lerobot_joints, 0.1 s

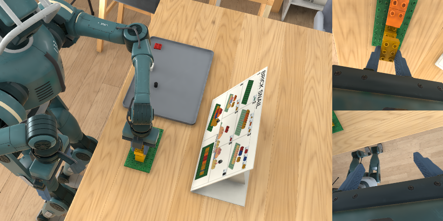R joints 2 124 25 107 -48 102 -151, 325 -354 326, 0 0 -100, 0 -100 0, 110. L joints 99 -3 -98 71 -79 85 -17, 466 -84 95, 0 0 -100, 100 2 0, 31. Torso joints 433. Base. Camera 645 -718 1241, -10 58 -81, 96 28 8
{"right_j1.pos": 1.9, "right_j2.pos": 124.3, "right_j3.pos": 25.2, "right_j4.pos": 106.8, "right_j5.pos": -48.5, "right_j6.pos": 101.6, "right_j7.pos": -151.4, "right_grip.pos": 100, "left_j1.pos": 98.9, "left_j2.pos": -2.6, "left_j3.pos": -97.6, "left_j4.pos": 70.6, "left_j5.pos": -78.9, "left_j6.pos": 85.5, "left_j7.pos": -16.7, "left_grip.pos": 28, "t1.pos": 433.0, "forward.pos": 0.0, "left.pos": 0.0, "turn_left.pos": 0.0}

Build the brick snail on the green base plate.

{"right_j1.pos": 1.9, "right_j2.pos": 124.3, "right_j3.pos": 25.2, "right_j4.pos": 106.8, "right_j5.pos": -48.5, "right_j6.pos": 101.6, "right_j7.pos": -151.4, "right_grip.pos": 100, "left_j1.pos": 98.7, "left_j2.pos": -2.5, "left_j3.pos": -97.8, "left_j4.pos": 70.7, "left_j5.pos": -79.0, "left_j6.pos": 85.2, "left_j7.pos": -16.7, "left_grip.pos": 0, "t1.pos": 433.0, "forward.pos": -0.2, "left.pos": 0.1, "turn_left.pos": 0.0}
